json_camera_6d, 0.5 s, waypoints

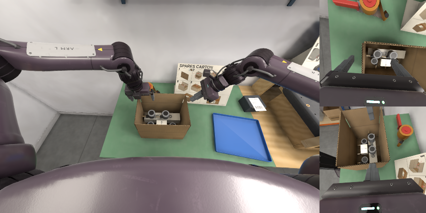R 177 -40 568, -57 42 71, 4 -84 54, 0. L -97 -44 601, 9 40 91, 100 -2 -9, 110. Base. Head 0 57. Camera 1490, 0 -54 -84
{"right": {"position": [0.177, -0.040, 0.568], "rotation": [-0.820, -0.335, -0.464, 0.041, -0.844, 0.535], "gripper": 0.000}, "left": {"position": [-0.097, -0.044, 0.601], "rotation": [0.017, -0.918, 0.397, 0.996, -0.019, -0.087], "gripper": 0.110}, "base": [0.000, 0.000, 0.000], "head": [-0.001, 1.000]}

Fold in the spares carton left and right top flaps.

{"right": {"position": [0.195, -0.005, 0.625], "rotation": [-0.766, -0.371, -0.525, 0.039, -0.842, 0.537], "gripper": 0.000}, "left": {"position": [-0.089, -0.035, 0.617], "rotation": [0.029, -0.916, 0.399, 0.999, 0.019, -0.028], "gripper": 0.110}, "base": [0.000, 0.000, 0.000], "head": [-0.001, 1.000]}
